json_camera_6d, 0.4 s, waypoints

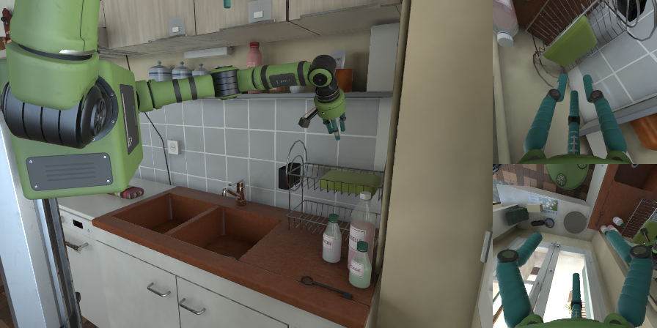R -24 -289 506, 2 97 25, -22 -24 95, 102. L 285 -103 911, 38 61 70, -74 -25 62, 30. Camera 1376, -2 -97 -24
{"right": {"position": [-0.024, -0.289, 0.506], "rotation": [-0.976, 0.073, -0.205, -0.217, -0.236, 0.947], "gripper": 0.102}, "left": {"position": [0.285, -0.103, 0.911], "rotation": [-0.549, 0.755, -0.358, -0.744, -0.247, 0.622], "gripper": 0.030}}

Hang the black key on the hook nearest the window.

{"right": {"position": [-0.024, -0.289, 0.506], "rotation": [-0.976, 0.073, -0.205, -0.217, -0.236, 0.947], "gripper": 0.102}, "left": {"position": [0.245, -0.048, 0.856], "rotation": [-0.353, 0.551, -0.756, -0.922, -0.069, 0.380], "gripper": 0.030}}
